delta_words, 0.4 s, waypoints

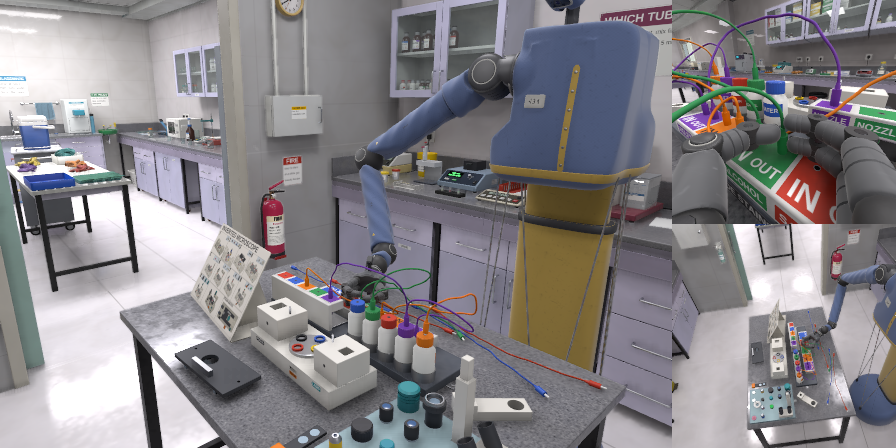R 70 601 1289, -27 5 -96, -96 5 27, 5, tips 0 -16 158, 15 9 159, -15 15 161. Base. Camera 690, 0 27 96, 100 1 0

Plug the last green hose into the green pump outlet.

R up 2 away 2 tipaway 0 open 10t500496500i500510501m500503499 B500500500
